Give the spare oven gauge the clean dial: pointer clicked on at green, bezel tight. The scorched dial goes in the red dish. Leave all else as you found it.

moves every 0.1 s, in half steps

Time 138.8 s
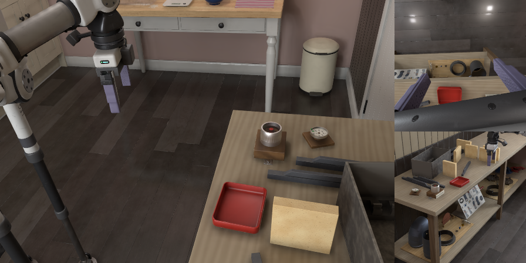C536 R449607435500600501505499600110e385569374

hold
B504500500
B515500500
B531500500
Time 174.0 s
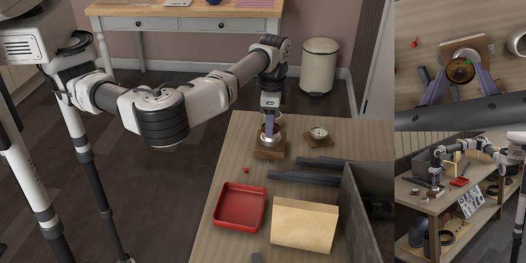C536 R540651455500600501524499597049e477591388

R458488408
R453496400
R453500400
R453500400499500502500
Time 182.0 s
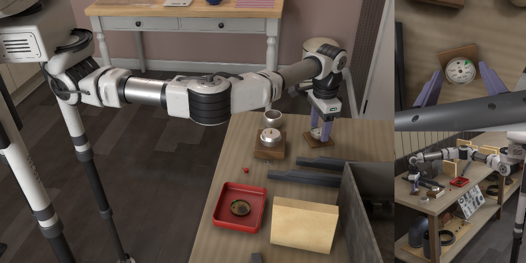C536 R577665464500600501486499599063e500602418

hold
hold
hold
hold
hold
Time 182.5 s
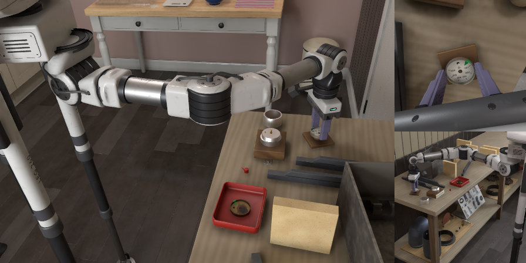C536 R577665464500600501486499599049e500602418

R500490500500500500492
R500474500
R494454498500506500500
R481442497500512500500
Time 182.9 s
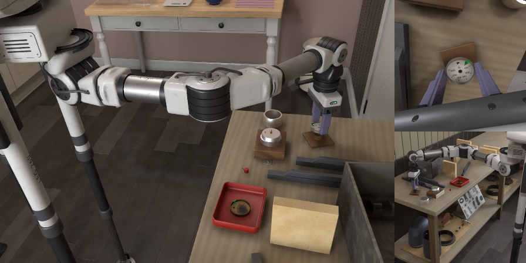C536 R577659464500600501488500599049e500599417

R452438493500518500500
R423444486502522501500
R401464480502524501500
R390486478501524503500
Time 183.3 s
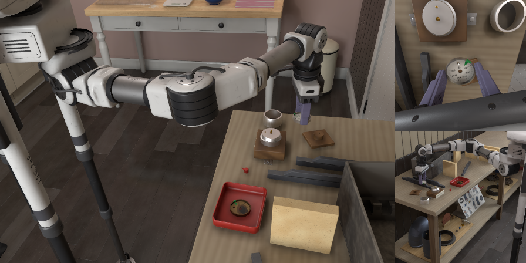C536 R560649461501600501504499600049e492593405

R393504480501524503500
R404512482501524503500
R431518488499520502500
R459520493500518500500
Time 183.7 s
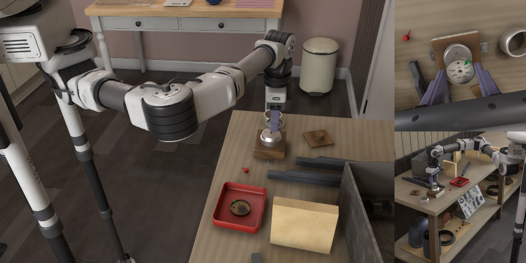C536 R543651458500600500520500598049e482592392

R482516498502512501500
R496508499502506501500
hold
hold
hold
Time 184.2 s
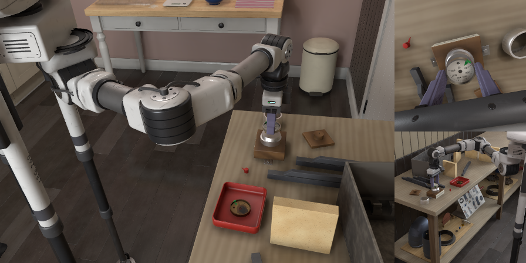C536 R542653458500600501524499597049e481593391

R498508499
R498516499
R498516499
R500512500
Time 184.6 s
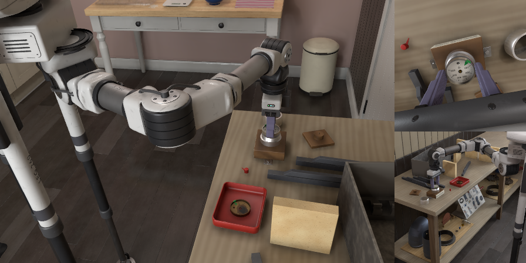C536 R541656458500600501524499597049e481594391

R500508500
R500506500
hold
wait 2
R500502500
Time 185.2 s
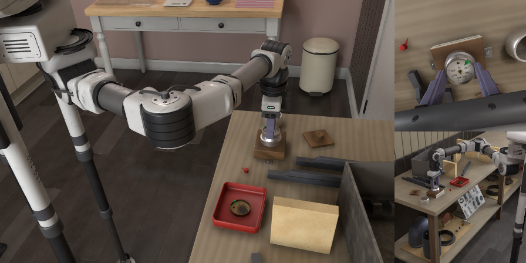C536 R541657458500600501524499597049e481594391

R500504500500500500513
hold
hold
hold
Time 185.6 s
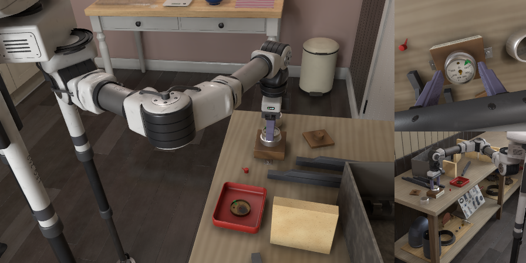C536 R541657458500600501524499597062e481595391

hold
hold
R500486500
R497472498500500500464
R483468482
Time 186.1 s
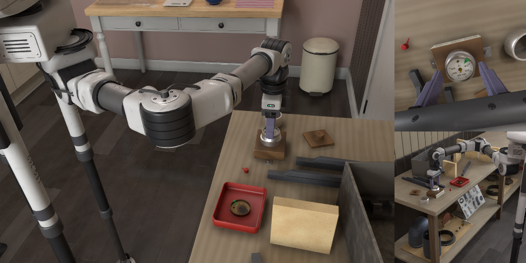C536 R541654458500600501524499597062e481593390

R469474460
R451484439e440498449
R440496424500502500500e424504441
R437514421e419512442
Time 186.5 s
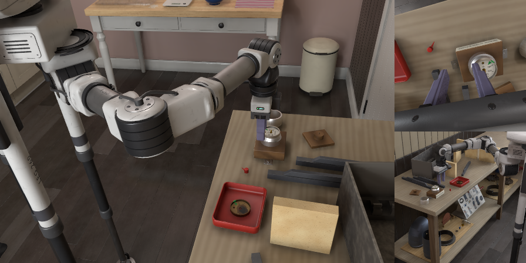C536 R532651446501600501524499597033e469592381

R440530427
R457552448
R475564469499502502500
R489554488
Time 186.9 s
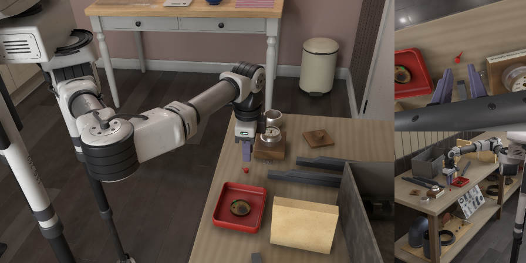C536 R522660435501600501525499597026e456597373

R496534495
R501516498
R502506501
hold
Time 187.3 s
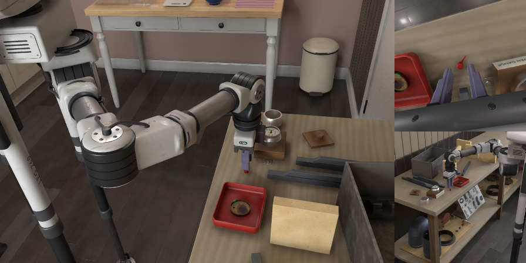C536 R522665434500600501526499597026e456599373

R500500500
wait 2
R500510500
R498520499
R498522499
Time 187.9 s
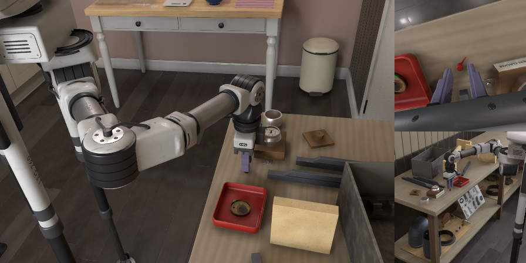C536 R522667434500600501526499597026e456600373

R498518499
R500512500
R500508500
hold
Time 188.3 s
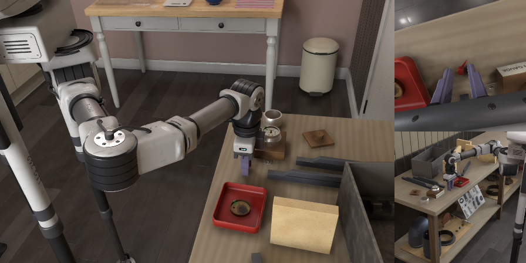C536 R521670434500600501526499597026e456601373

hold
R500500500500500500474
hold
hold
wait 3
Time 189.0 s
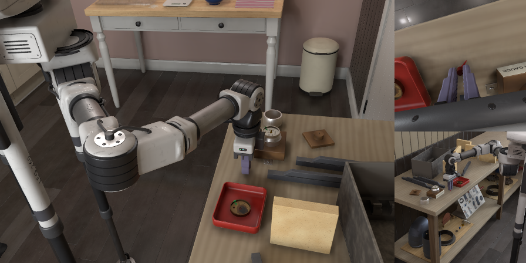C536 R521670434500600501526499597011e456602373

hold
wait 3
R500490500
R500478500
R500458500
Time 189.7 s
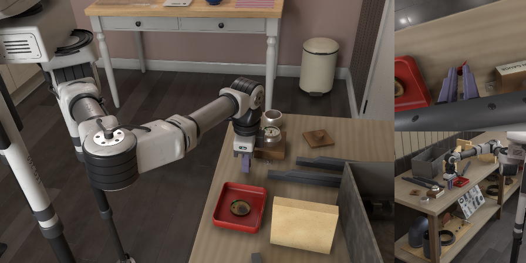C536 R521668434500600501526499597011e456600373

R501440503
R512420515
R527412532500498500500
R548434558
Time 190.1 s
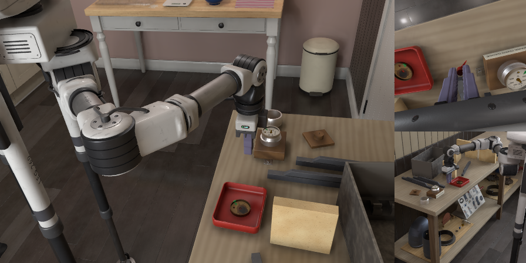C536 R524652437500600501525499597011e459592375

R565468579
R571494585
R565508579500498500500
R545516556
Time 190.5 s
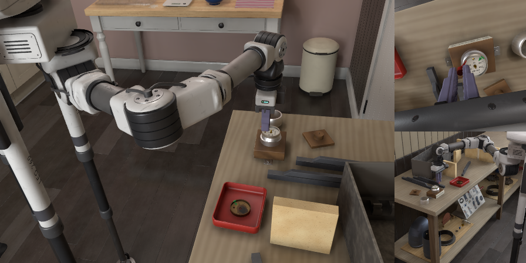C536 R538649454499600501524500597011e477590388

R525520531
R512516510
R505508503
hold
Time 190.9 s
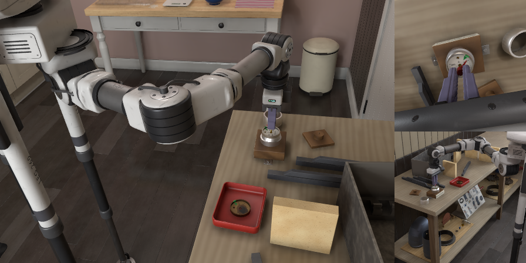C536 R542652458500600501524499597011e481592391

hold
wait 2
R498506499
R497512501
R498512499
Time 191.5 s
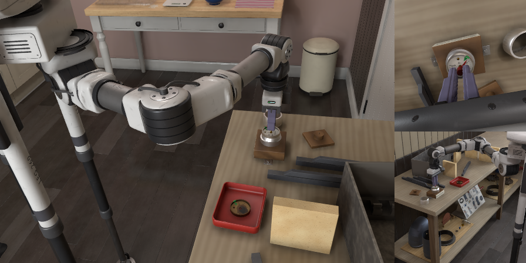C536 R541653458500600501524499597011e481593391

R500508500
hold
R500502500
hold
hold
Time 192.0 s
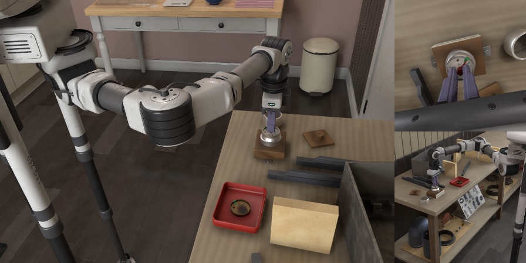C536 R541654458500600501524499597011e481593391

R500506500
R500510500
R500512500
R500512500
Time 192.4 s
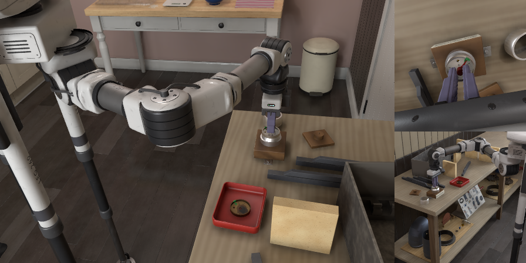C536 R541655458500600501524499597011e481594391

R500512500
hold
R498504499
R498498499
hold
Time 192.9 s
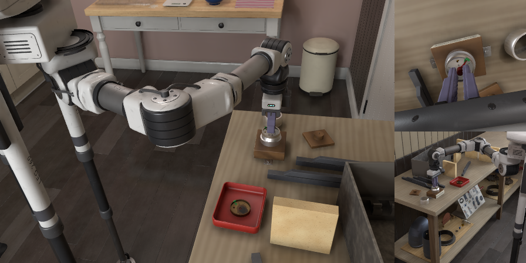C536 R541655458500600501524499597011e481594391

hold
hold
R500500500500500500510
R498500499500500500509
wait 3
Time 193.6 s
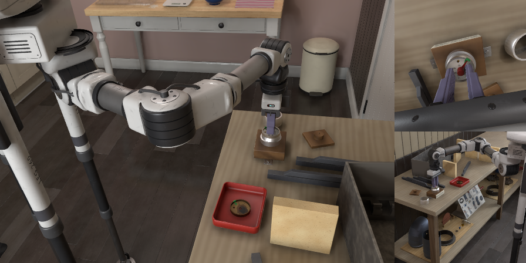C536 R541655458500600501524499597020e481594391

hold
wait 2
R502488501
R502476504500500500540
R505472522500496500540
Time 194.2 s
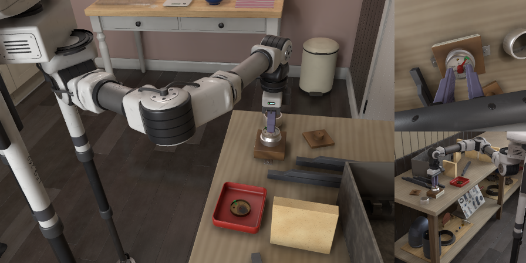C536 R541653458500600501524499597020e481592391

R508476543500492500540
R515484572500488500540
R519494591500484500540
R521504602500484500540
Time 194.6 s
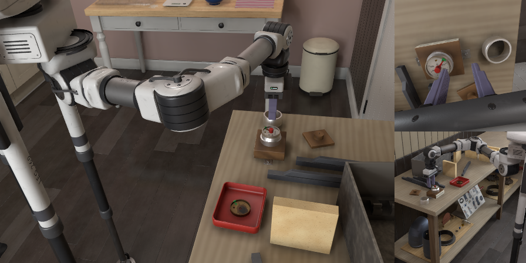C536 R544649471500600501516499599047e489591400

R521516600500484500529
R515536579500484500500
R510552554501484498500
R506546528501486498500
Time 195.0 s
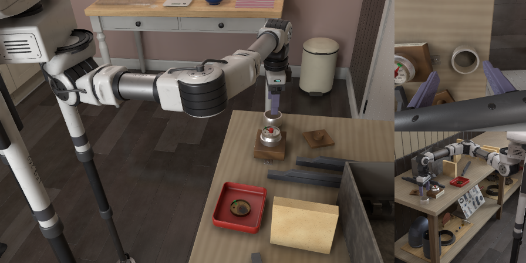C536 R548656488500600501504499600076e498594414

R502530511500488500500
R501516503500492500500
hold
R500502500500498500500
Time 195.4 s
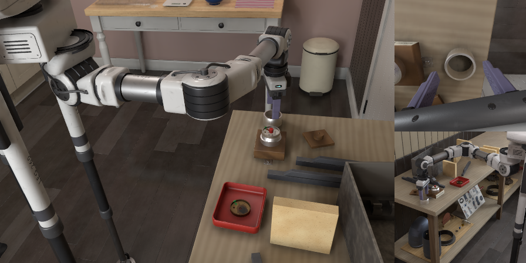C536 R548660490500600501498499600076e499597415

hold
hold
hold
R500512500
R500524500
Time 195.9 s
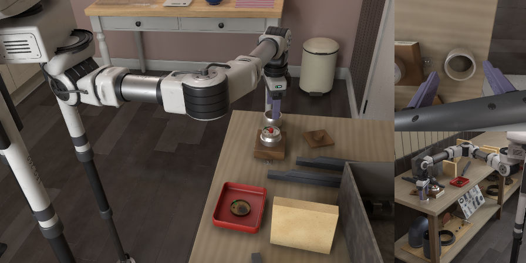C536 R548661490500600501498499600076e499597415

R501532498
R501532498
R500528500
R499522502
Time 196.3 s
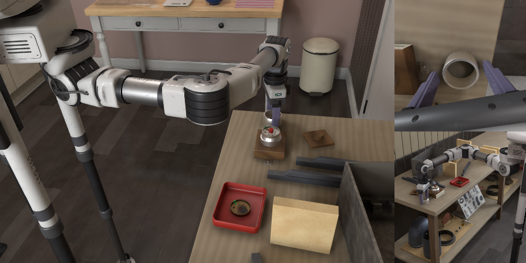C536 R548668490499600501498499600076e499600415

R500514500
R500510500
hold
hold
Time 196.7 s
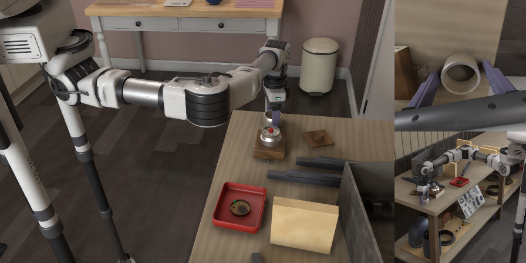C536 R548670490499600501498499600076e499601415

R500500500500500500472
hold
hold
hold
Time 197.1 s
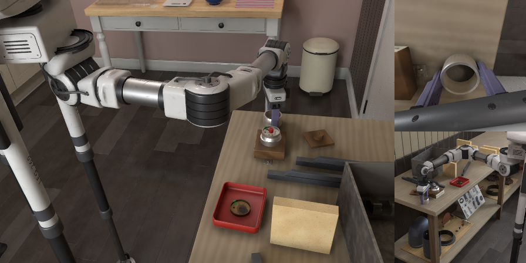C536 R548670490499600500498499600058e499601415

hold
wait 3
R500490500
R500478500
R500462500500496500500
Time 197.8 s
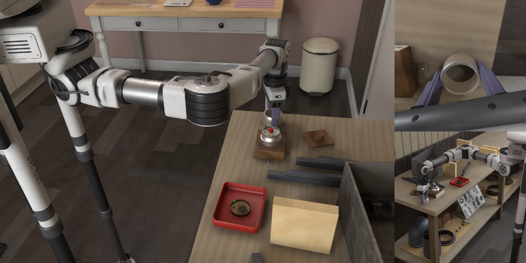C536 R548668490500600501498499600058e499600415

R499446497500492500500
R498426492500490500500e494474491
R495414478500488500500e488466482
R490428450500488500500
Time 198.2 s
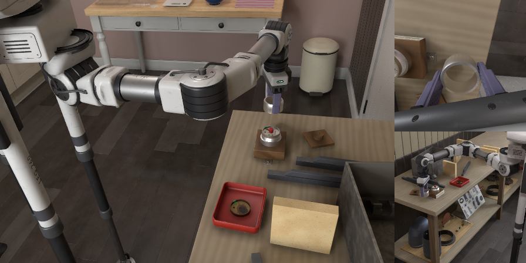C536 R548654488500600501490499600058e497594413

R484452422500488500500
R482478404500486500500
R479494400499486502500
R481506409499486502500
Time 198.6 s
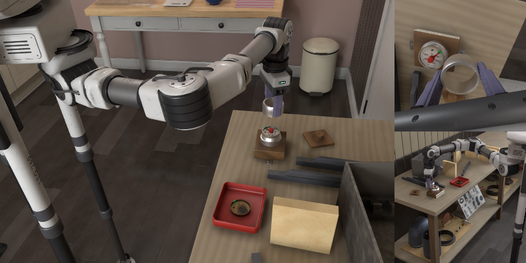C536 R544647472500600501482499598058e488591399

R483514424499486502500
R490518450500488500500
R496516476500490500500
R500512493
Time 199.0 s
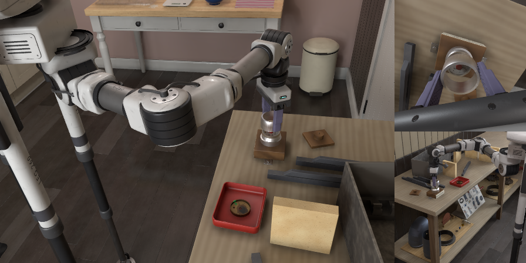C536 R541650458500600501472499596058e481593391

R499506497
hold
R500500500
hold
hold
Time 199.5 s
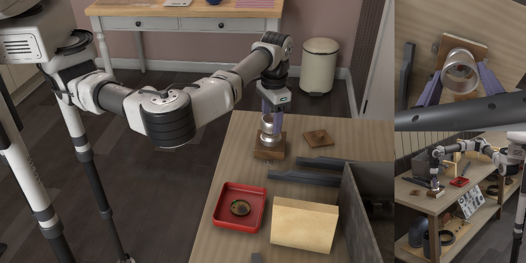C536 R541651458500600501472499596058e481594391

R500514500
R500528500
R500530500500498500500
R500524500
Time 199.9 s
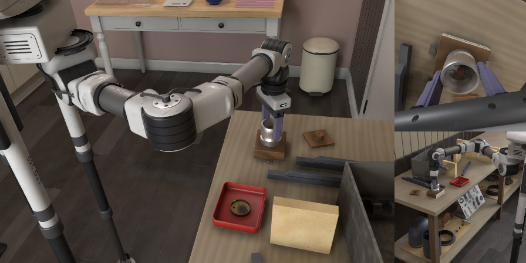C536 R541656458500600501471499596058e481596391

R499516502
R500512500
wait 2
R500504500
hold
R500506500
hold
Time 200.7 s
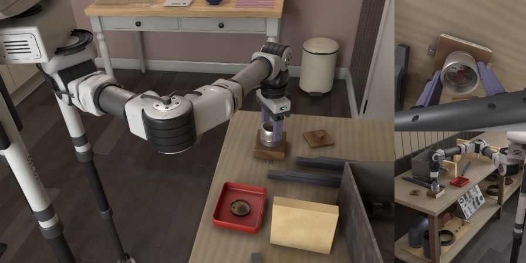C536 R541658458500600501471499596058e481597391

hold
R500506500500518500500
R500506500500538500500
R500506500500560500500
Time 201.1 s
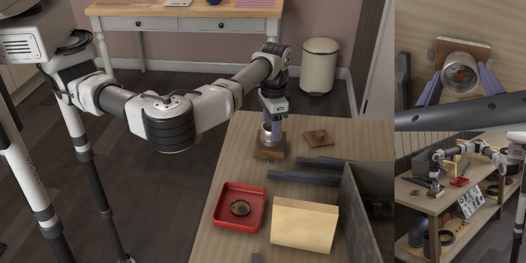C536 R541658458500600501488499599058e481597391

R500506500500578500500
R500506500500594500500
R500506500501604498500
R500506500501610498500
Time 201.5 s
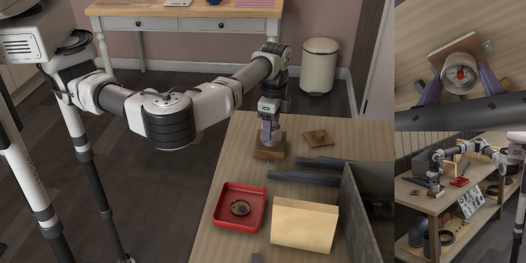C536 R541658458500600501554500584058e481595391

R500504500501610498500
R500504500501610498500
R500504500501610498500e498496499
R500504500501610498500
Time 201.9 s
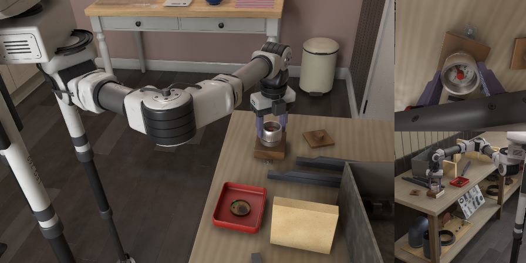C536 R541658458500600500598500521058e482593391

R500504500499610497500
R498504499499610497500
R498504499499610497500
R498504499499610497500
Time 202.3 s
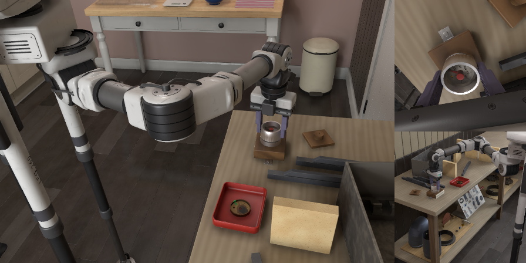C536 R542658458500600500584500445058e482591392

R498504499499610497500
R498504499499608497500e498496499
R498504499499608497500
R498504499499610497500
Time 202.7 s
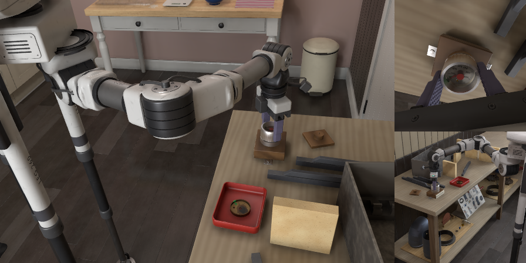C536 R542658458500600500521500402058e481590392

R498504499498610499500
R498504499498610499500
R497504501498610499500
R497504501498610499500
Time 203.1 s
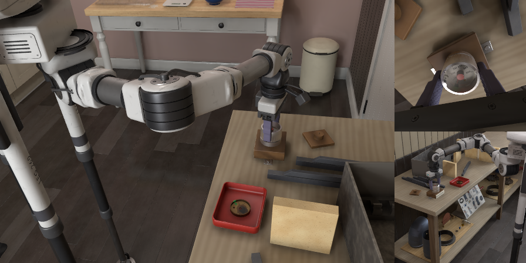C536 R542658458500600500445500416058e481587392

R497504501498610499500
R497504501498608499500
R497502501498606499500
R497502501500594500500
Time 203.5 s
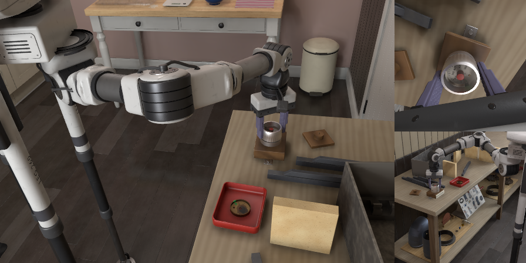C536 R542658458499600500403499478058e481583393

R497502501500576500510
R497502501500544500500
R497502501500518500500
hold
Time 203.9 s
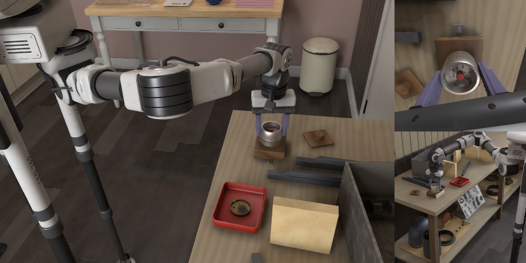C536 R541659458499600500400499505067e481581394

R499502502
hold
R500500500500494500500
R500500500500470500500
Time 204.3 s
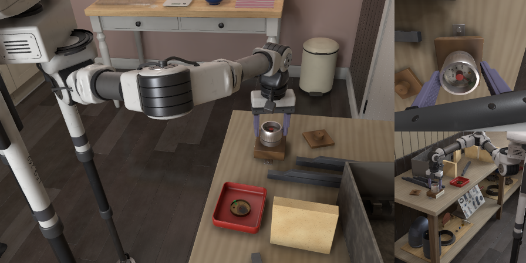C536 R541659458499600500400499501068e481581394

R500500500499440502500
R500500500499412502500e504518498
R500500500500396500500
R501500498500388500500
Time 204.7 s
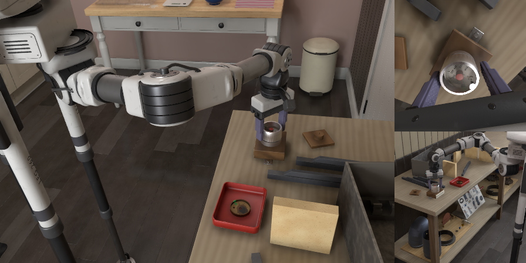C536 R541659458499600500420499440068e481584393

R500500500500386500500
R500502500500386500500
R500500500500386500500
R502498501500386500500
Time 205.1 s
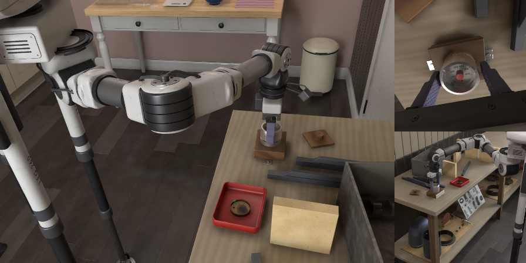C536 R541659458500600500490500400068e481587392

R502500501498384499500
R500502500498384499500e501522496
R500500500499386502500
R500500500499386502500
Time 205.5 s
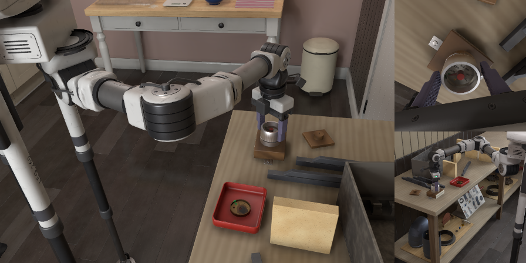C536 R541659458501600499567499426068e481591392

R500500500500386500500
R500500500500386500500
R500500500499386502500
R500500500499386502500
